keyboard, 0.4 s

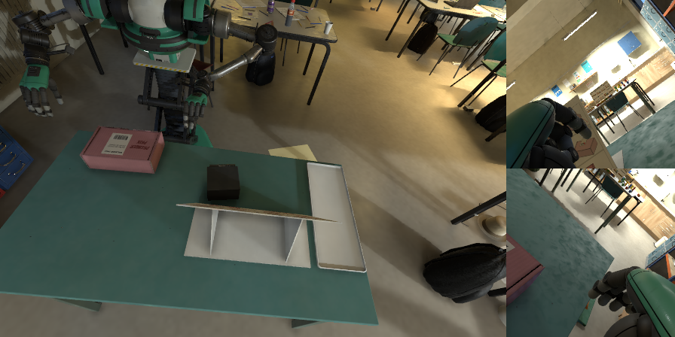R -645 595 679, 3 98 -18, 16 -18 -97, 83, tips 15 -2 125, 21 96 125, 4 96 125, -13 96 122, -27 96 107. L -168 607 663, -7 71 -70, 7 71 71, 43, tips 15 -7 124, 15 -86 125, 7 -44 74, -10 -40 66, -21 -39 60. Base. Camera 1557, 10 78 62, 99 -13 0

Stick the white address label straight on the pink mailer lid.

esc
